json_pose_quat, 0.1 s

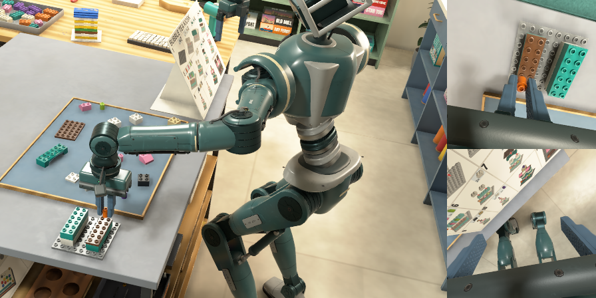R 411 -67 249, 0 0 -100, 0 -100 0, 110. L 97 711 87, 0 -1 -100, 85 52 -1, 14. Base. Camera -687 1328 979, 49 -66 -57, -74 -66 13
{"right": {"position": [0.411, -0.067, 0.249], "rotation": [0.001, -1.000, 0.000, 0.000], "gripper": 0.110}, "left": {"position": [0.097, 0.711, 0.087], "rotation": [0.003, 0.489, 0.872, -0.006], "gripper": 0.014}, "base": [0.000, 0.000, 0.000]}

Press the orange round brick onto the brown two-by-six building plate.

{"left": {"position": [0.077, 0.747, 0.075], "rotation": [0.000, 0.489, 0.872, -0.004], "gripper": 0.006}}
